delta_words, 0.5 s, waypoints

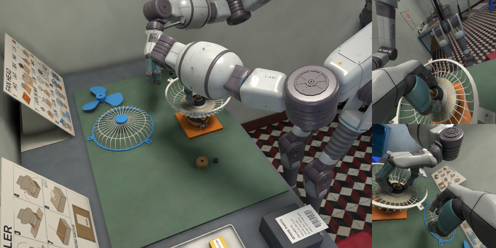R -123 685 1005, -2 98 -20, -18 -20 -96, 28, tips 21 34 153, 33 82 154, 9 83 154. L 31 711 912, -1 100 2, -76 1 -65, 41, tips 22 -25 153, 34 -86 154, 9 -87 155. Base. Camera 844, -1 68 73, 100 2 0

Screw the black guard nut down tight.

R right 0 tipaway 0 open 1t500500500i500500500m500500500 L left 1 up 1 away 2 cw 9 open 4t500503500i500497500m500498500 B500500500
